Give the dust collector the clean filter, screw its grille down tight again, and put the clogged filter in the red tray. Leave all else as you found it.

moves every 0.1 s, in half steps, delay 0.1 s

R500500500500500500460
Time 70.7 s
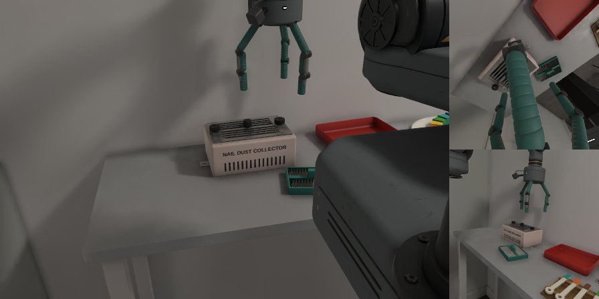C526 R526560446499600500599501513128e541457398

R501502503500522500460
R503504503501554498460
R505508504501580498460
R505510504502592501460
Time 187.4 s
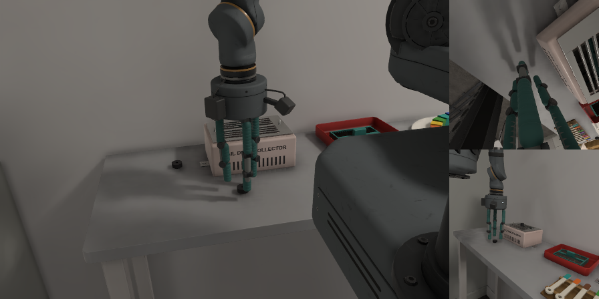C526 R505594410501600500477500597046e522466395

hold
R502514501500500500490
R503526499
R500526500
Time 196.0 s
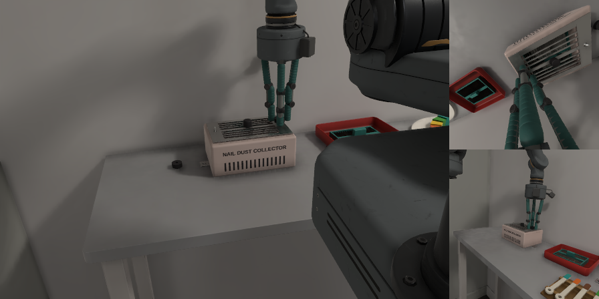C526 R528578449500600500408500460029e538466406

R498500499501492498500
R498500499500454500500
R500500500500412500500
R502500501500392500500
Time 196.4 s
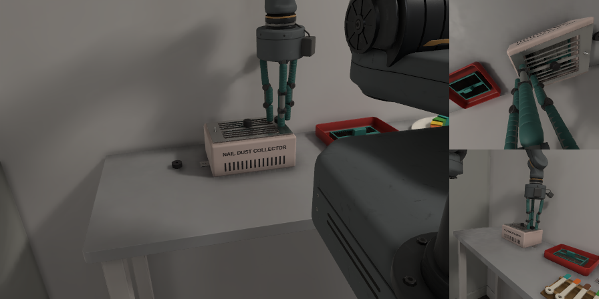C526 R528578449500600500420500440031e538465406

R499500502500388500500
R498500499498388499500
R500500500498388499500
R500500500500390500500
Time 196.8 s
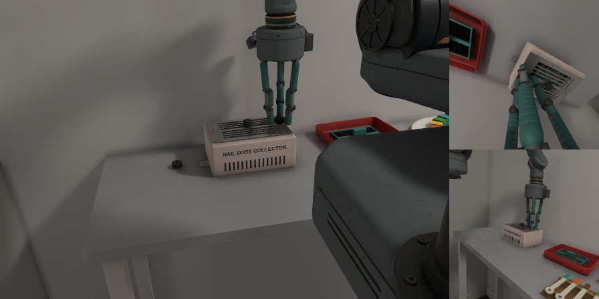C526 R528578449500600500491500400031e539465407

R500500500500390500500
R500500500500390500500
R500500500497388501500
R500500500497388501500
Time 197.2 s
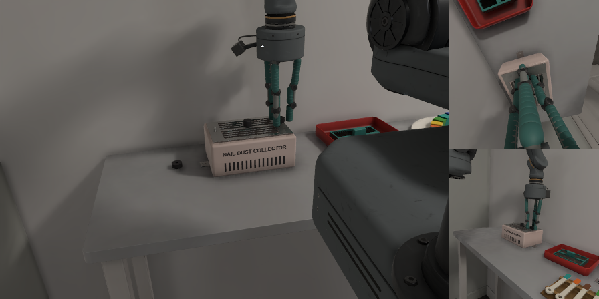C526 R528578449500600501567500426031e541464408

R500500500500388500500
R500500500500390500500
R500500500498390499500
R500500500498390499500
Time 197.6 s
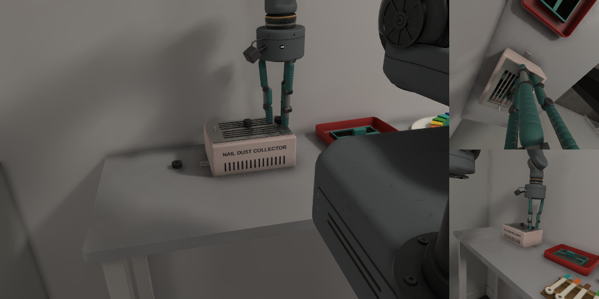C526 R528578449500600500600500501031e543464408

R499500502500388500500
R499500502499388502500
R500500500498388499500
R500500500498390499500
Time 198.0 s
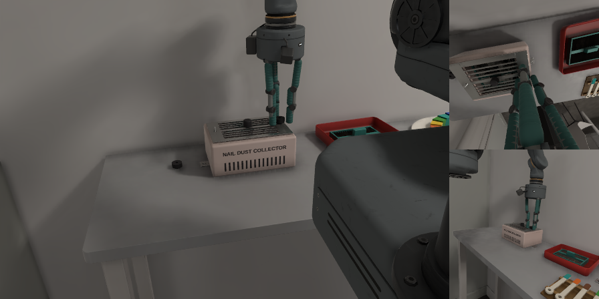C526 R528578449500600500566500575031e545465409

R500500500500390500500
R500500500500390500500
R500500500498388499500
R500500500498388499500
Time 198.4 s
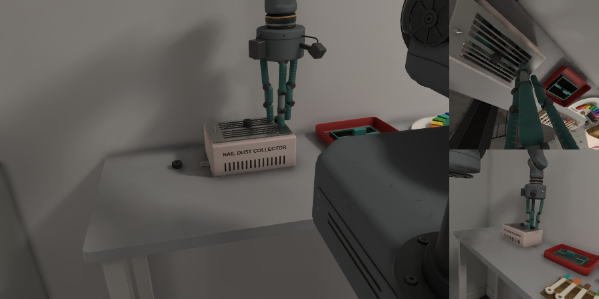C526 R528578449500600500489500599031e546465409

R500502500500388500500
R500500500500390500500
R500500500500398500500
R500500500500434500500
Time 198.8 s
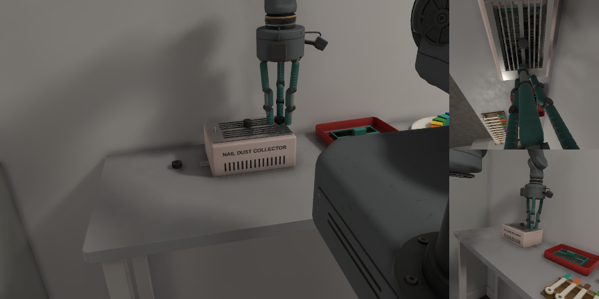C526 R528578449500600500420500559031e548466409

hold
hold
R500500500500500500489
hold
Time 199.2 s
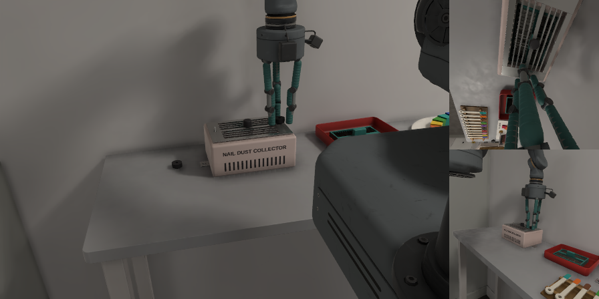C526 R528578449500600500409500543031e548466409

hold
hold
hold
R500500500500502500496
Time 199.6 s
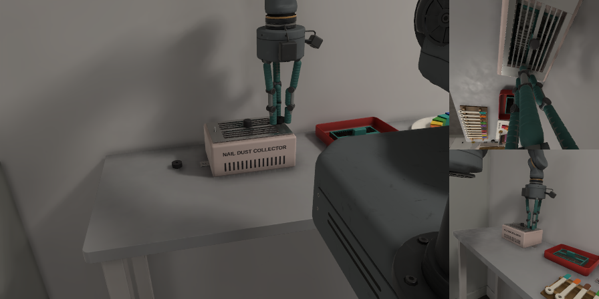C526 R528578449500600500409500542023e548466409

hold
hold
R500500500500546500500
R500500500500592500500
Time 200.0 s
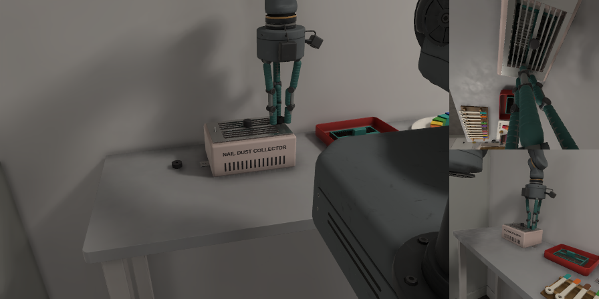C526 R528578449500600500412500547023e548466409

R500500500500610500500
R498500499500610500500
R498500499500610500500
R498500499502612501500
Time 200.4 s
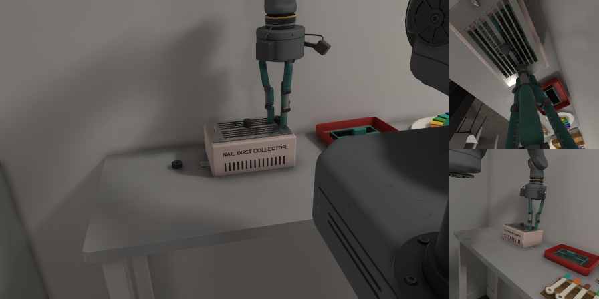C526 R528578449500600500473500596023e547466409

R498500499502612501500
R498500499502612501500
R498500499500612500500
R498500499499610502500
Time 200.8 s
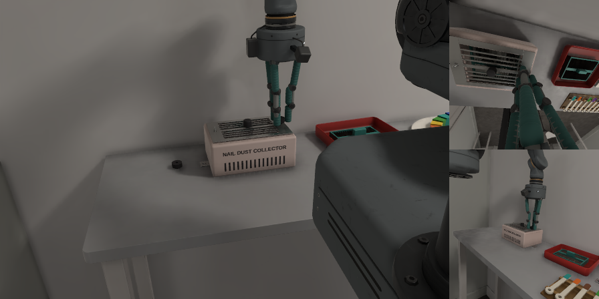C526 R528578449500600500554500584023e546465409

R500500500502610501500
R499500502502612501500
R499500502502612501500
R499500502502610501500
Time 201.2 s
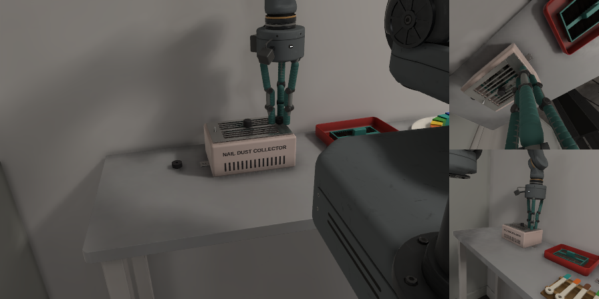C526 R528579449500600499599500516023e544465409

R499500502502610501500
R500500500502612501500
R500500500502612501500
R500500500503610499500
